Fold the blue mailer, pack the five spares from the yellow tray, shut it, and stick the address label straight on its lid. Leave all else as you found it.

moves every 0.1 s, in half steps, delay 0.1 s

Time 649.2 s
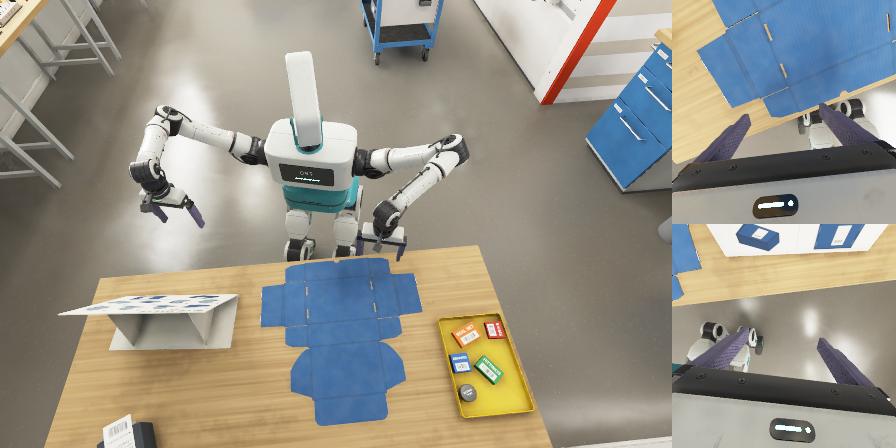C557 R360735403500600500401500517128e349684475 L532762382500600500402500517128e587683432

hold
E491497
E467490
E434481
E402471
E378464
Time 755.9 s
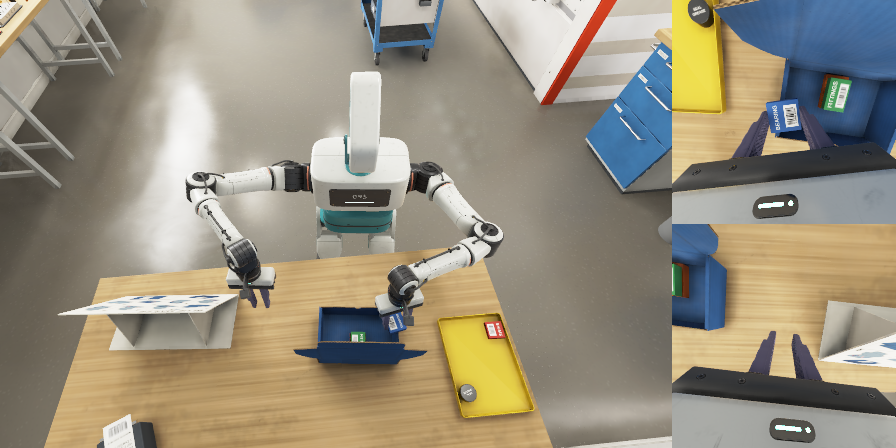C557 R435750333500599483400500503030e391691405 L534761321502599486401500488055e600706363

L454570513500530502500
L486586506500512502500
L498584502
L500568500
L500550500
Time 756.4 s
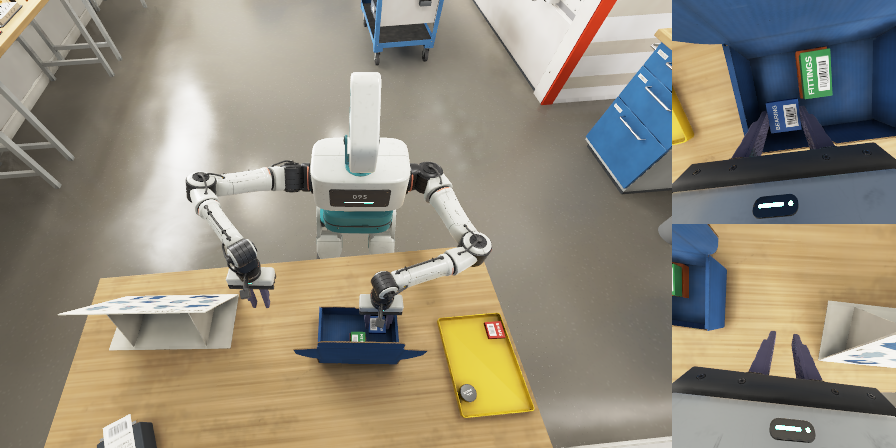C557 R435750333500599483400500503030e391691405 L528780323499599486400500502055e598715362

L500526500
hold
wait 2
L502500500500500500511
hold
hold
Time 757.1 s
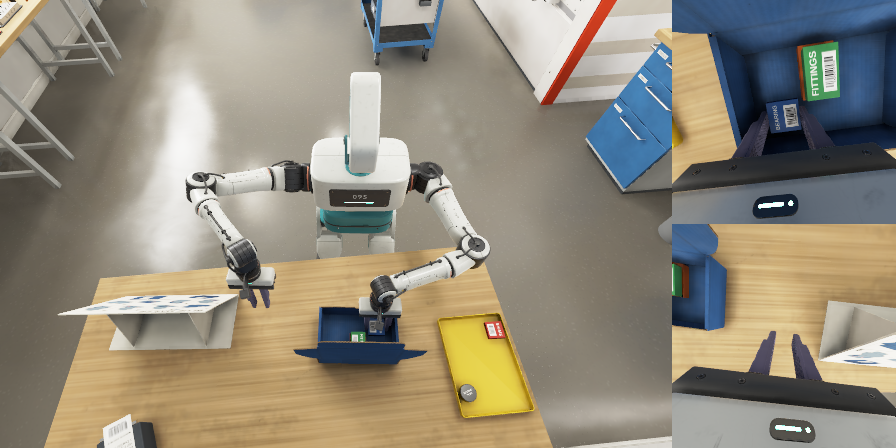C557 R435750333500599483400500503030e391691405 L528785323499599486400500502055e598718362

hold
hold
hold
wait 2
L500468500
L500408500e492448500
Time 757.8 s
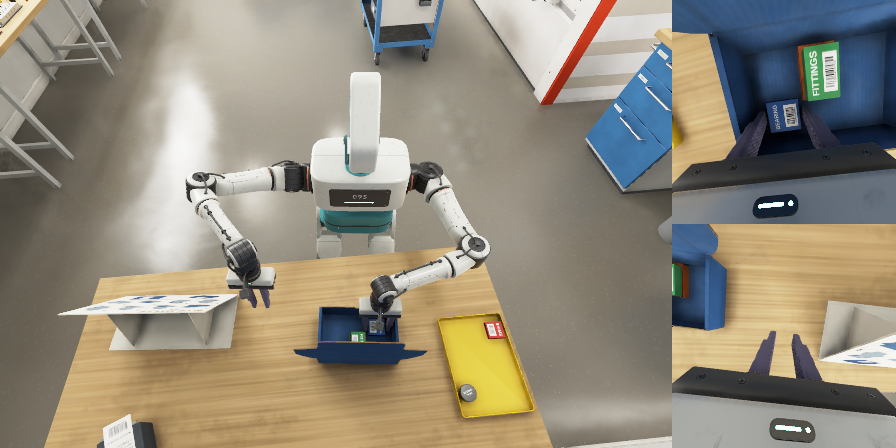C557 R435750333500599483400500503030e391691405 L528784323499599486400500502066e598718362

L516380500500492500500
L544396499500478500500
L586436496500462500500
L624472495502446500500
L644492494502434500500e589498544
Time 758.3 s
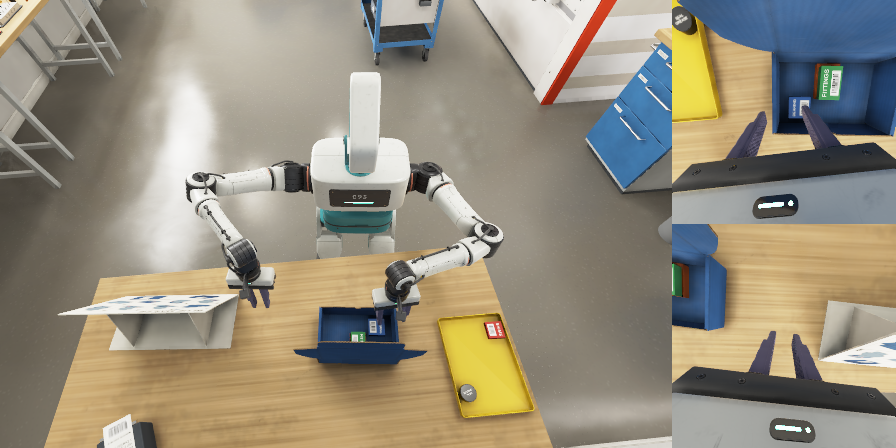C557 R435750333500599483400500503030e391692405 L542760323502599486402499481066e604707365

L648498494500432498500e585496550
L648498496500432498500
L648498496502432498500
L650498496502432498500
L648498496500432500500
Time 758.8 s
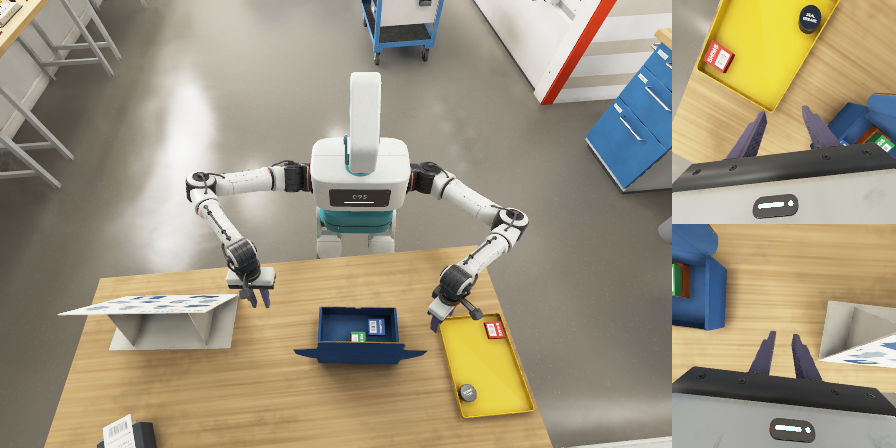C557 R435750333500599483400500503030e391691406 L582759321510599491433500426066e626708378

L648498496500432500500e543502545
L648498494500434498500e533496539
L638504496500438498500
L624518497500442498500
L590522498500458498500
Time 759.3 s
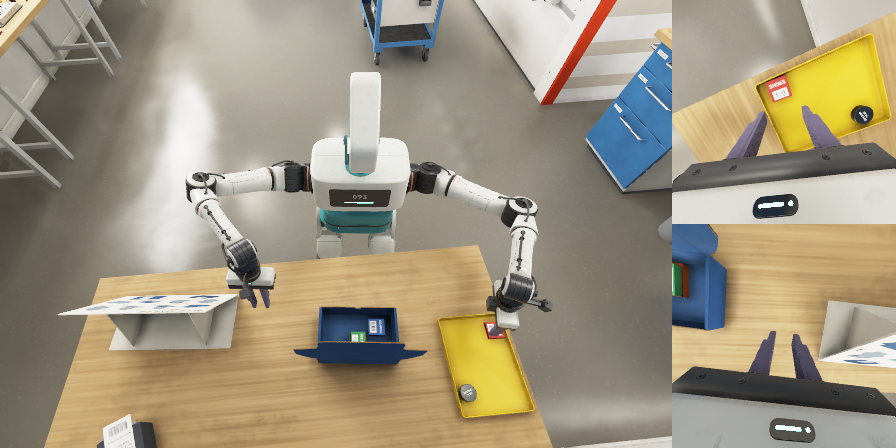C557 R435750333500599483400500503030e391692405 L621760320513599499488500401066e637709390

L542512497500482498500
L508502498
hold
hold
hold
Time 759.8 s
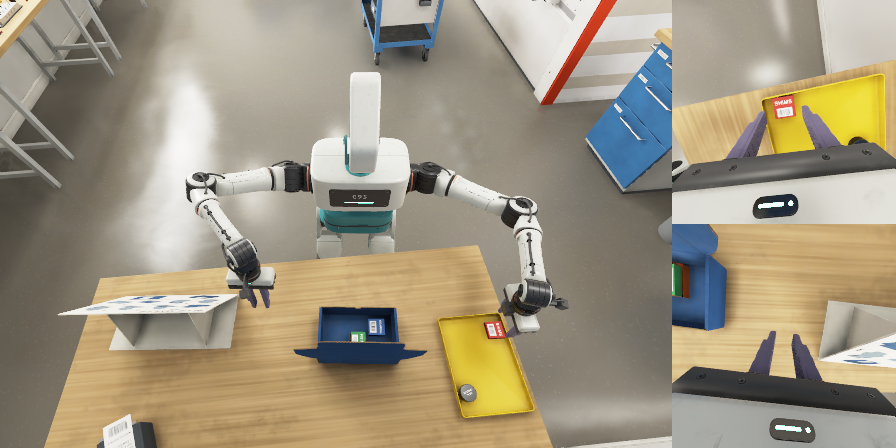C557 R435750333500599483400500503030e391692405 L629762320514599500502500400066e639711391

L498524500500500500504
L498548500500498500500
L500558500
L498556500
L498554502
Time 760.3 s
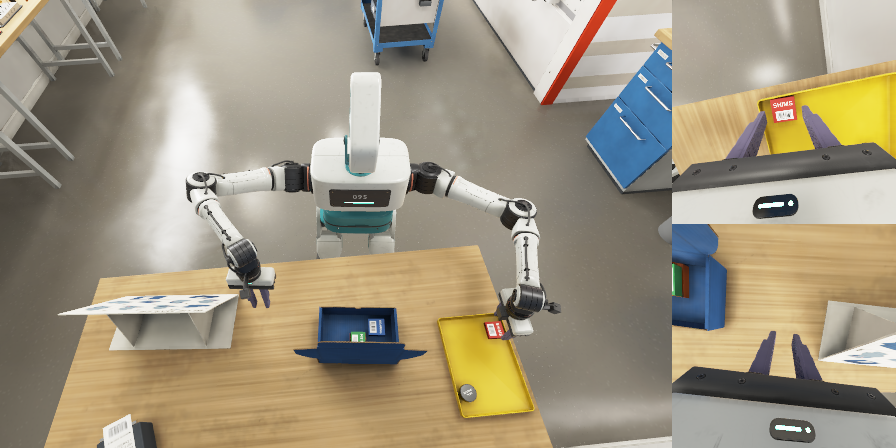C557 R435750333500599483400500503030e391692405 L629772320514599501503500400070e639714391

L500550500
L500546500e502510502
L500540500e502506504
L500524500
L500510500500498500500
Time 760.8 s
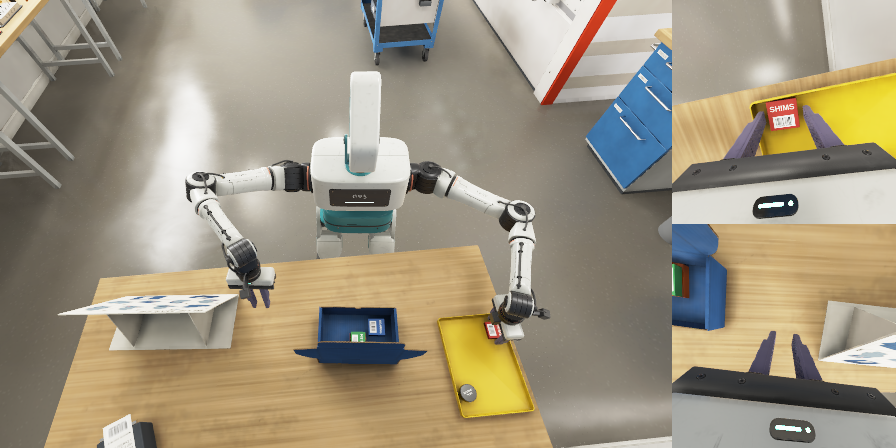C557 R435750333500599483400500503030e391691405 L629785320514599501503500400070e640717392

L500500500
hold
L500498500500500500460
L500500500500500500460
L500500500500500500460
L500500500500500500460
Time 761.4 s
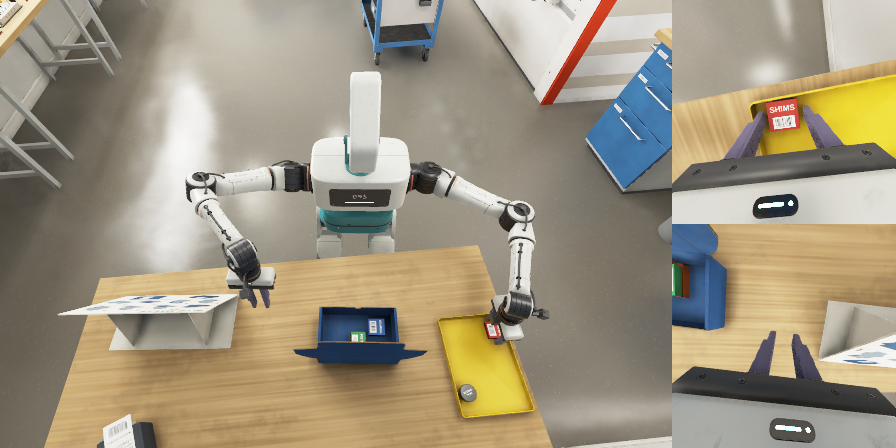C557 R435750333500599483400500503030e391691405 L629785320514599501504500400062e640718392

L500500500500500500490
L500500500500500500490
L500500500500500500490
hold
L500492500
L500452500
L500408500
L494392500500504500500
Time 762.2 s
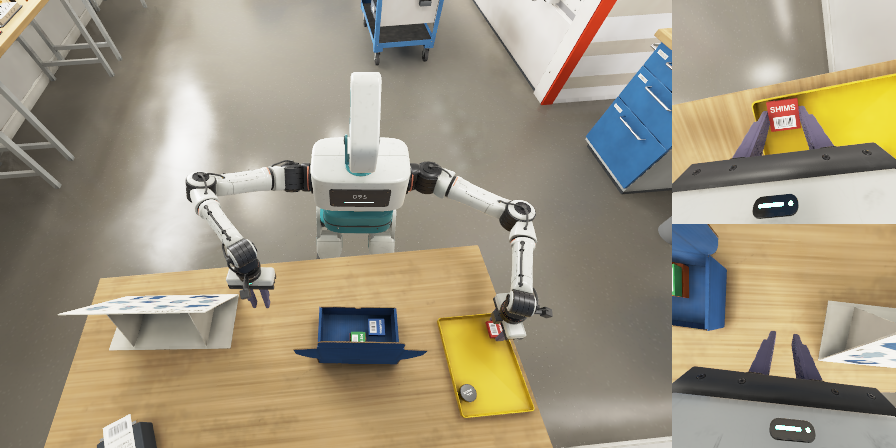C557 R435750333500599483400500503030e391691405 L629778320514599501504500400054e640717392

L478404501500508500500
L436438502500522500500e486472484
L390470503500538498500e479478477
L366490504500546498500e473488469
L356496504502550500500e463490459
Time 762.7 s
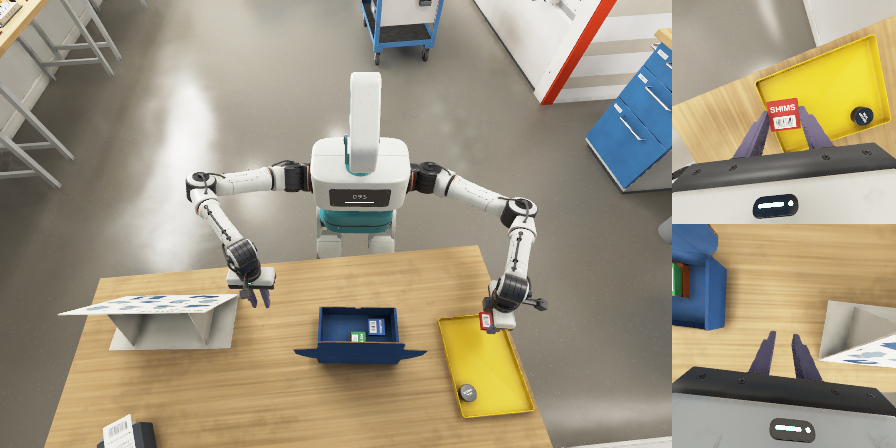C557 R435750333500599483400500503030e391691405 L612760321515599497482500402054e637709389

L352500504502552502500
L352502504500552502500
L352502504500552502500
L352502504502552502500e427488446
L352502504502550502500
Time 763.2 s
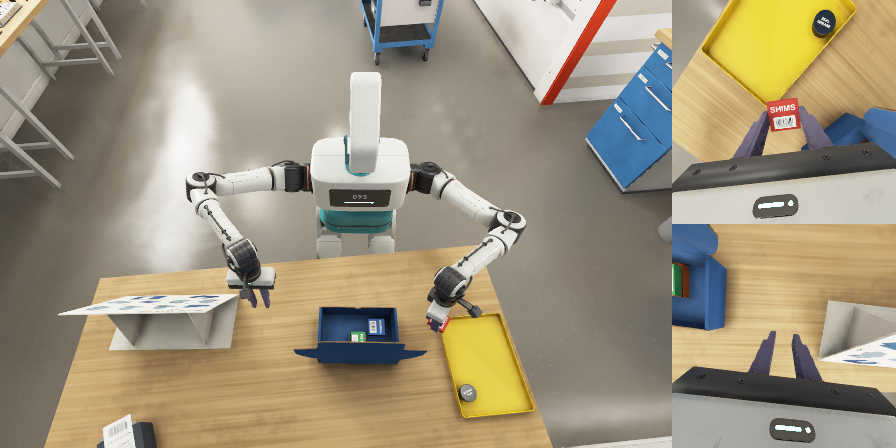C557 R435750333500599483400500503030e391691405 L572760322512599491438500421054e623707376

L354500504500550502500
L352500504498552502500
L352500504498552502500
L352500506500552502500e395492471
L352500504500550502500e387490479
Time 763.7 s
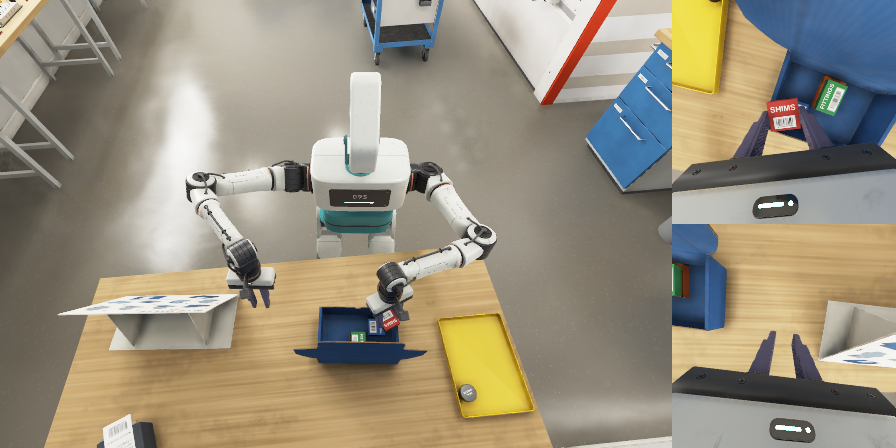C557 R435750333500599483400500503030e392691405 L532760323506599488409501460054e598706363

L352500504498550502500e382496487
L360508506498548502500e386506495
L396534503498538502500e414516498
L436562500498524502500
L472582499498510502500
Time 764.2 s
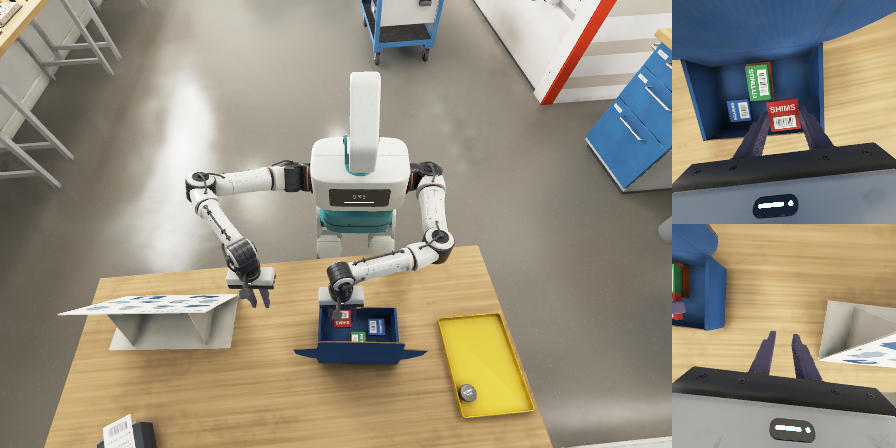C557 R435750333500599483400500503030e391691405 L496768325500599487400500501054e566708360

L494588498
L502574498
L502554498
L502528500
hold
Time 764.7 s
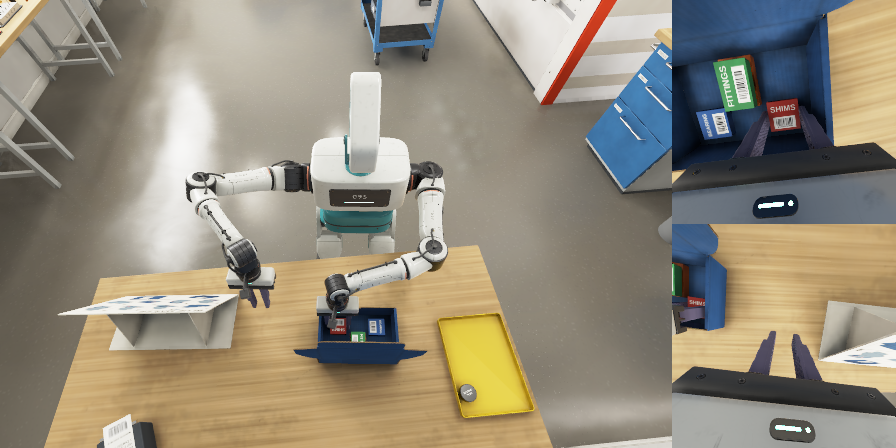C557 R435750333500599483400500503030e391691405 L495784324500599486400500502054e566717359

L500500500
hold
L500500500500500500511
hold
hold
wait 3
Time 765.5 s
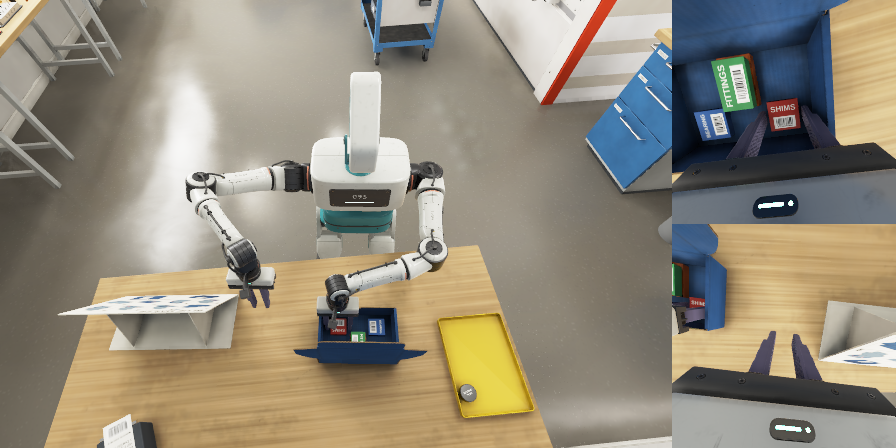C557 R435750333500599483400500503030e391691405 L495785324500599486400500502065e567718359

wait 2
L500490500
L500440500e500466502
L504390500e498438504
L526386497e520436505
L556416491498500500500e548456503
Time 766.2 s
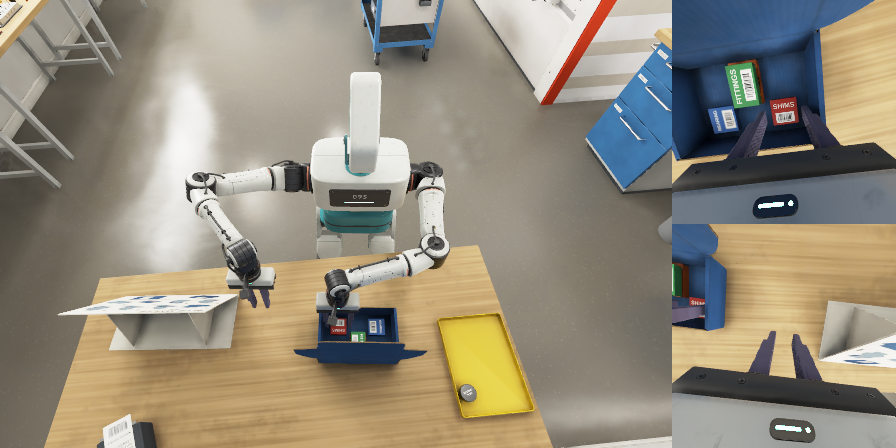C557 R435750333500599483400500503030e391691405 L496772324499599486400500502065e567711360

L596456483496498500500
L627486479494498498500
L641498476494498498500
L641502476494498500500e623506525
L641502478496496500500e617506535
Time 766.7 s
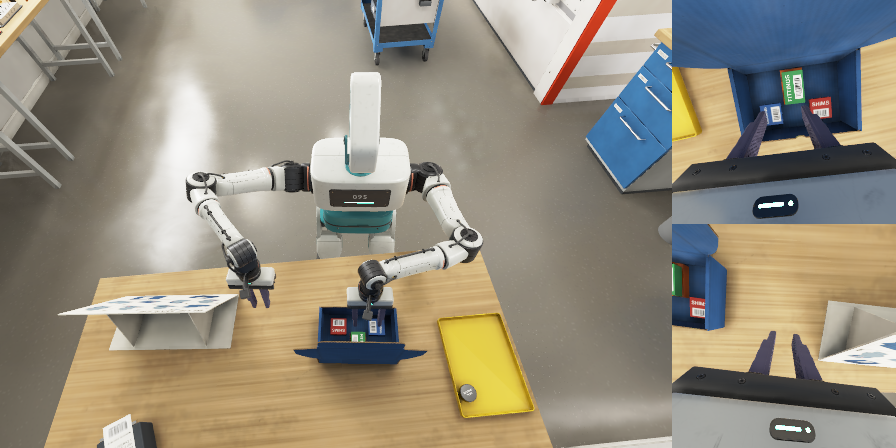C557 R435750333500599483400500503030e391691405 L526760319500598480400500501065e598706363

L641502476496496498500e605508541
L639502476494498498500e599510549
L637500474494498498500
L631500463494498498500
L619500445494498498500
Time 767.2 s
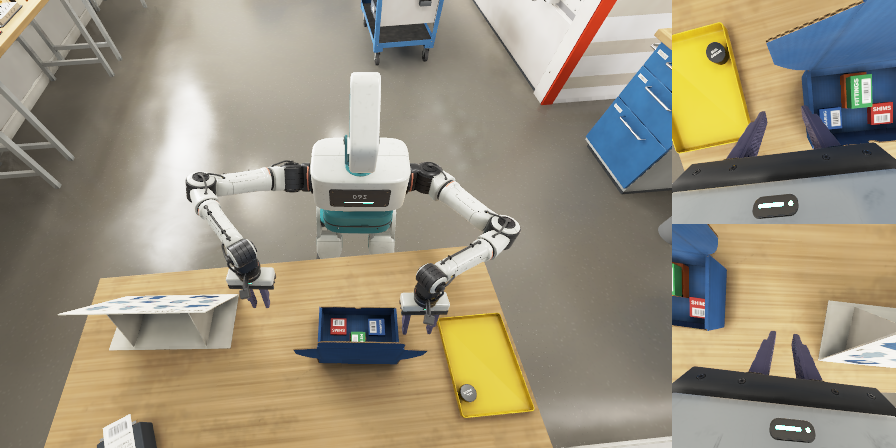C557 R435750333500599483400500503030e391692405 L561761313500597475400500499065e621709374

L598500415494496498500
L579500388492496498500e480500483
L569500374492498498500e457496467
L567502376492498498500e443496460
L555524394492498498500
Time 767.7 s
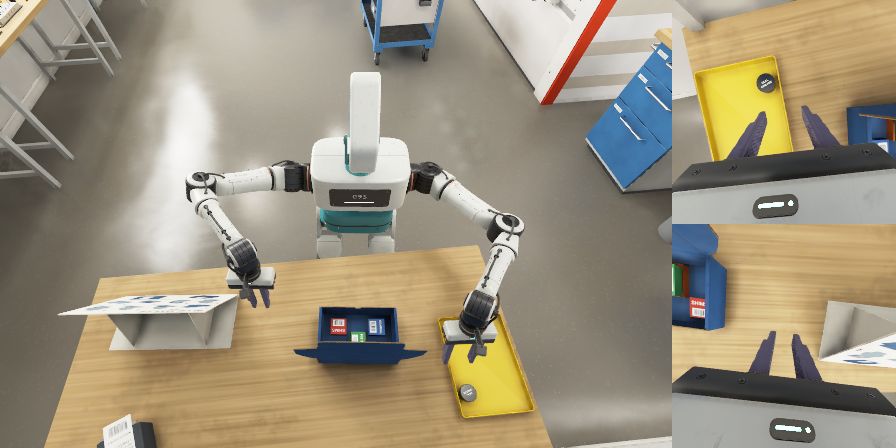C557 R435750333500599483400500503030e391691405 L587761289501595470400500497065e622710374

L542542417492498498500
L523532451
L506510482
hold
hold
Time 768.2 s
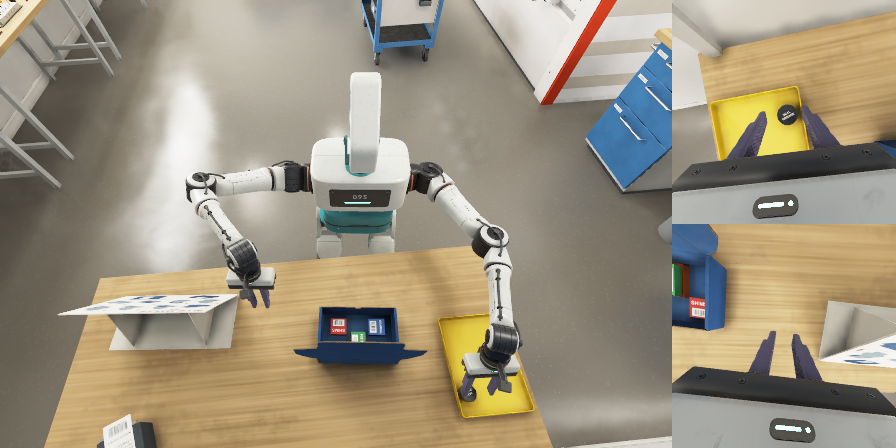C557 R435750333500599483400500503030e391691405 L597767271501594467400500496065e611713367

L498512500498500500460
L496522500500500500460
L496526502500500500460
L494524502
L498524500
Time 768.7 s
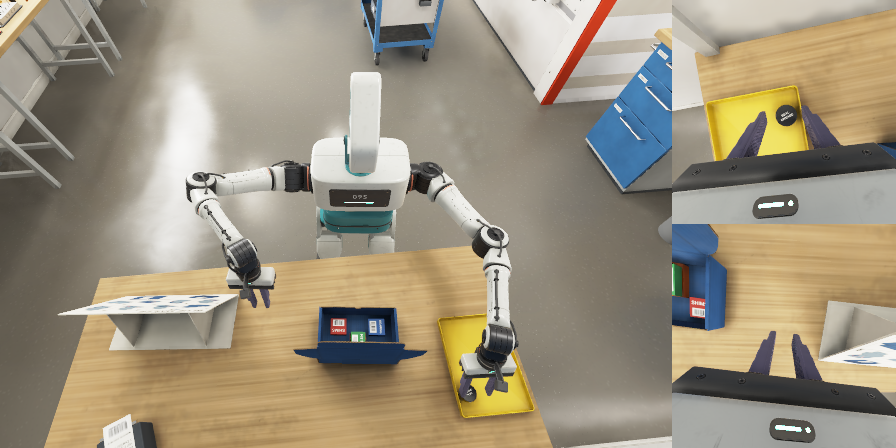C557 R435750333500599483400500503030e391691405 L596771272502594466400500496059e612716368

L498524500500500500460
L498526500500500500474
L500526500
L500522500
L500520500
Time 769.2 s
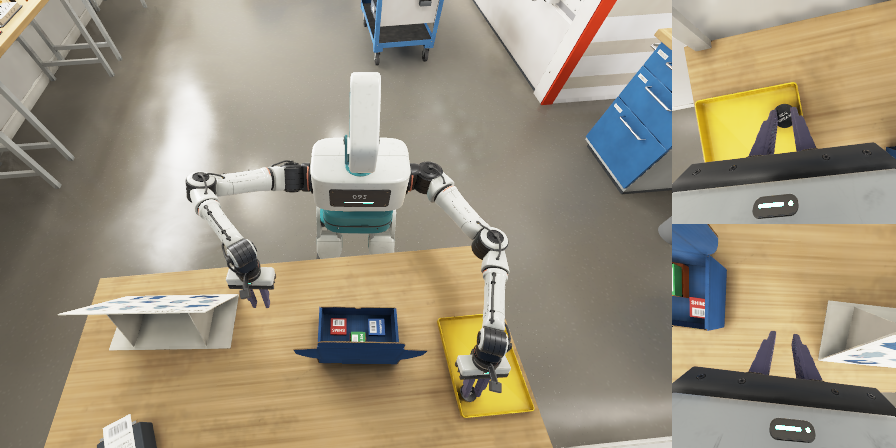C557 R435750333500599483400500503030e391691405 L595777271502594466400500496016e612718368

L500520500
L502520500
L508514502
L514514502
L520514501
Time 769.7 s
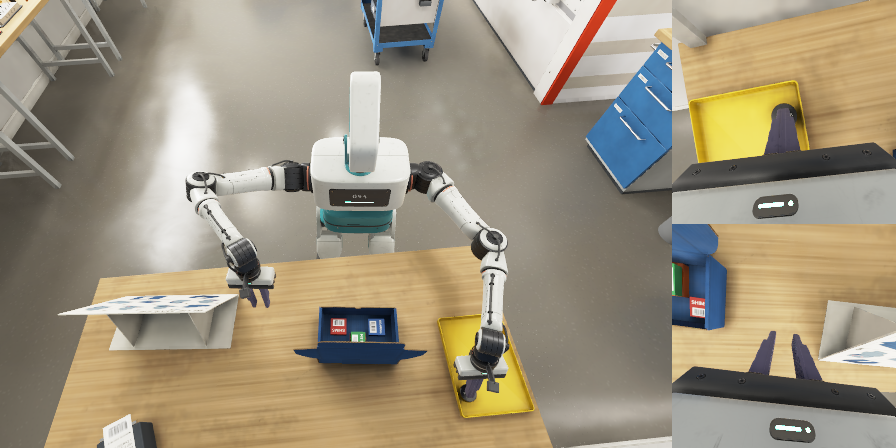C557 R434750333500598483400500503030e391691405 L595780271501594465400500496000e613720368

L522510503
L516494504
L508480502
L500476498
hold
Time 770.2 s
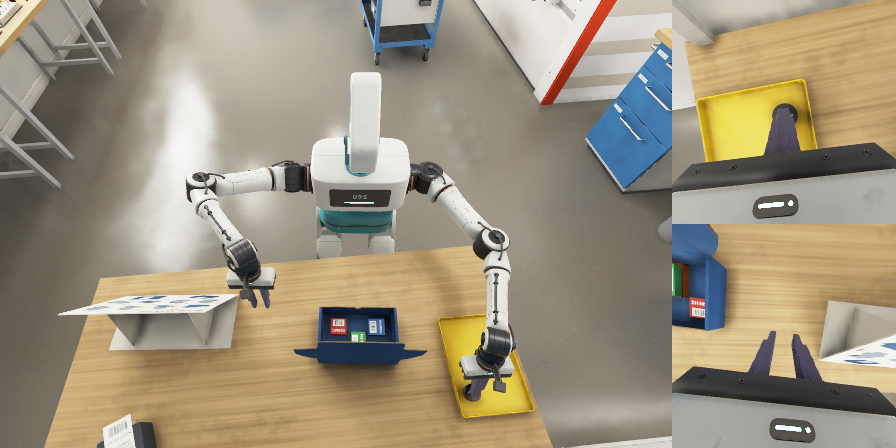C557 R435751333500599483400500503030e391692405 L599779272502594466400500495000e614719368

hold
hold
hold
L500470500500500500540
L500440498500500500540e492466496
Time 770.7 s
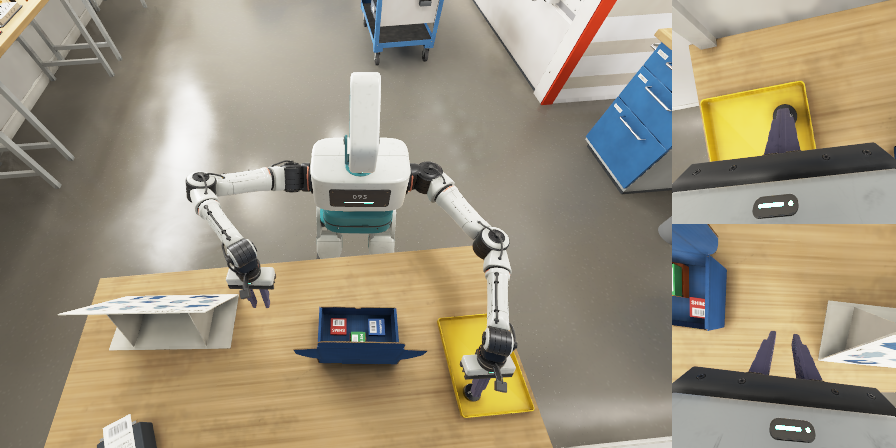C557 R435750333500599483400500503030e391691405 L599777272502594466400500495000e614719368

L500426496500500500540e486460494
L500434496502500500540e480466495
L500462498500500500540
L498486500500500500540
L502500500
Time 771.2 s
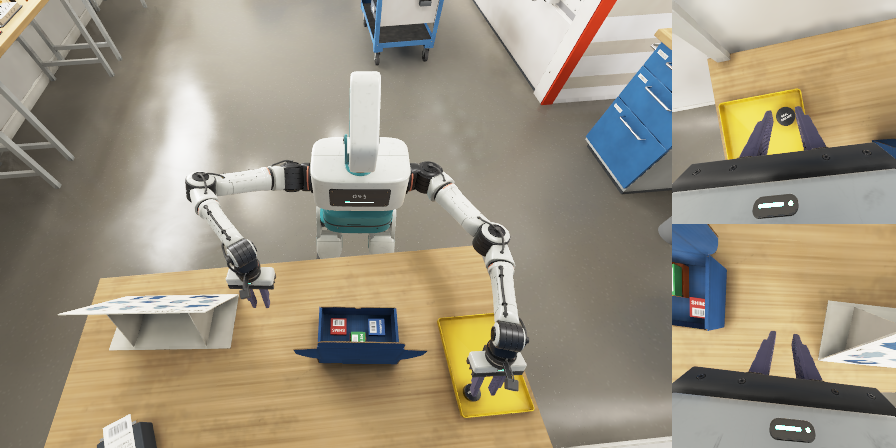C557 R435750333500599483400500503030e391691405 L599762271502594466400500496052e611711367

hold
hold
hold
L500524502
L500548504
L502560504
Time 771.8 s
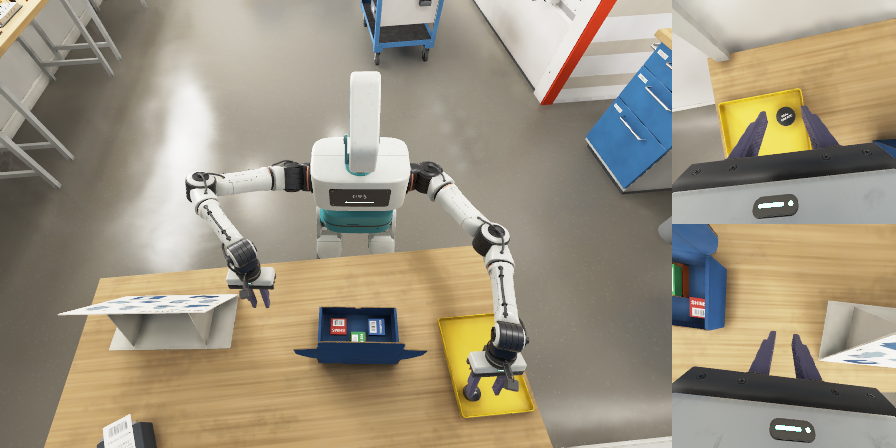C557 R435750333500599483400500503030e391691405 L599763271502594466400500495063e611712367

L500556504
L500554504
L500550502
L500546500
L500540500
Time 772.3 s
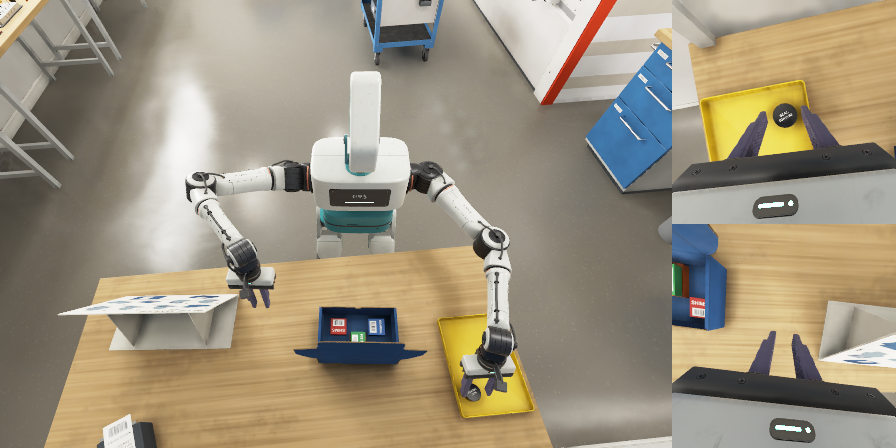C557 R435750333500599483400500503030e391691405 L599779272502594466400500495063e614719368

L500526500
hold
hold
hold
L500500500500500500460
L500500500500500500460
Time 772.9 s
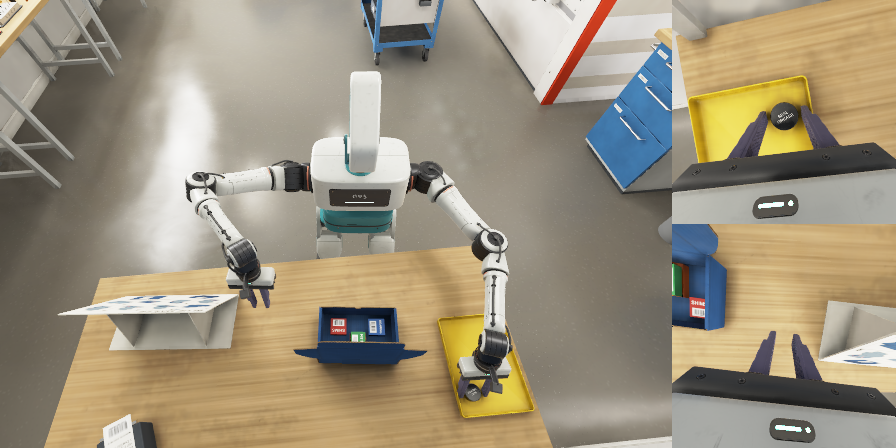C557 R435750333500599483400500503030e391691405 L599784272502594466400500495063e614722368

L500500500500500500460
L500500500500500500460
L500500500500500500490
L500500500500500500490
L500500500500500500490
hold
L500492500
L500452500e502472498
L498408502e500452502
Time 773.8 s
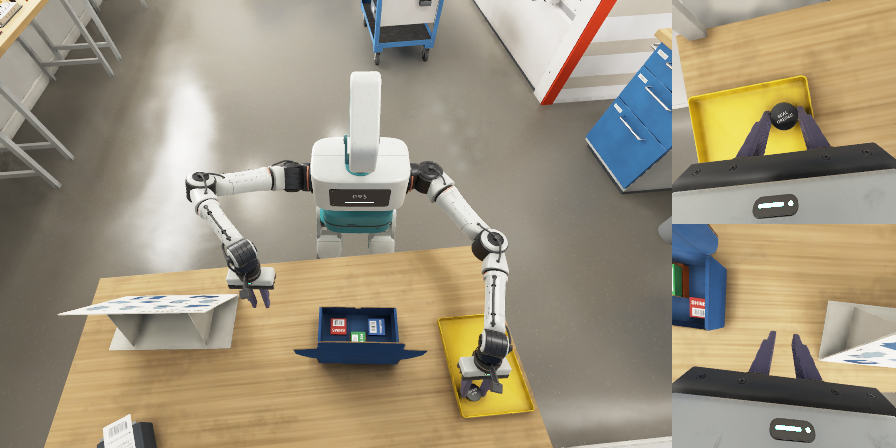C557 R435750333500599483400500503030e391691405 L599784272502594466400500495048e614722368

L496392506e496446500
L490404516
L471436547
L454470577500502500500
L441490598
